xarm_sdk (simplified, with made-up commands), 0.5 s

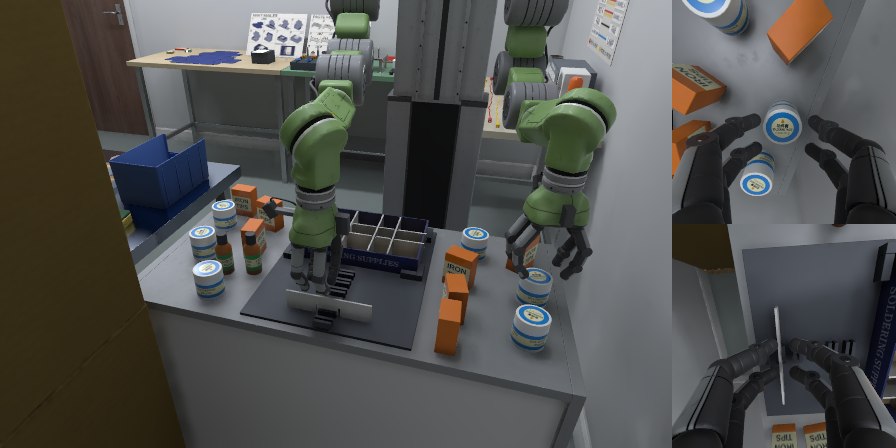R 656 -102 63, -1 0 -100, -100 4 1, 12, tips 19 -14 147, 18 14 146, -18 14 146, -18 -14 147. L 517 256 73, 0 1 -100, -26 97 1, 52, tips 18 34 146, 18 -34 146, -18 -34 146, -18 34 147. Base. Camera 1230 110 522, -83 -26 -50, -30 96 -1
right.set_servo_cartesian([656.2, -102.1, 63.3, 179.4, -0.3, -92.0])
right.set_gripper_position(78)
right.move_thumb(18.5, -13.8, 146.9)
right.move_index(18.4, 13.9, 146.4)
right.move_middle(-18.4, 13.7, 146.4)
right.move_ring(-18.4, -13.7, 146.5)
left.set_servo_cartesian([517.5, 255.8, 73.2, 179.7, 0.1, -165.2])
left.set_gripper_position(349)
left.move_thumb(18.4, 34.0, 146.3)
left.move_index(18.4, -33.7, 146.3)
left.move_middle(-18.4, -33.7, 146.4)
left.move_ring(-18.4, 33.7, 146.8)
base.move(0.0, 0.0, 0.0)

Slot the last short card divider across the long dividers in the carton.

right.set_servo_cartesian([662.4, -101.4, 60.1, 180.1, 0.1, -89.8])
right.set_gripper_position(79)
right.move_index(18.4, 13.8, 146.4)
right.move_middle(-18.4, 13.9, 146.4)
right.move_ring(-18.4, -13.9, 146.3)
left.set_servo_cartesian([516.8, 255.8, 73.5, 179.7, 0.1, -165.2])
left.set_gripper_position(351)
left.move_index(18.4, -33.6, 146.4)
left.move_middle(-18.4, -33.6, 146.4)
left.move_ring(-18.4, 33.5, 146.4)
base.move(0.0, -0.1, 0.0)
